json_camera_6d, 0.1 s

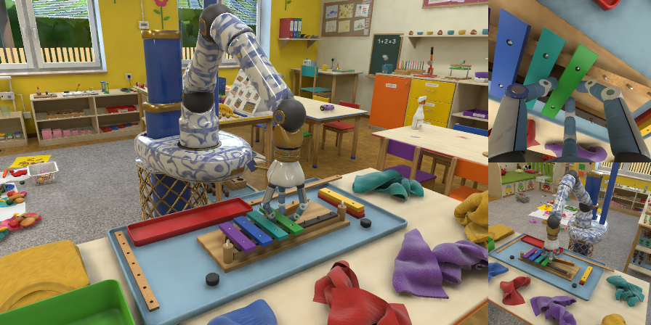R 97 131 840, -2 94 33, 85 -16 51, 31, tips 0 -30 147, 16 11 146, -18 11 146. Base. Camera 466, 1 -94 -34
{"arm": {"position": [0.097, 0.131, 0.840], "rotation": [-0.532, -0.293, 0.794, 0.846, -0.163, 0.507], "gripper": 0.031, "thumb": [0.000, -0.030, 0.147], "index": [0.016, 0.011, 0.146], "middle": [-0.018, 0.011, 0.146]}, "base": [0.000, 0.000, 0.000]}

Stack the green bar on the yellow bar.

{"arm": {"position": [0.097, 0.127, 0.839], "rotation": [-0.532, -0.293, 0.794, 0.846, -0.163, 0.507], "gripper": 0.014, "thumb": [0.000, -0.024, 0.145], "index": [0.013, 0.006, 0.144], "middle": [-0.015, 0.008, 0.145]}, "base": [0.000, 0.000, 0.000]}
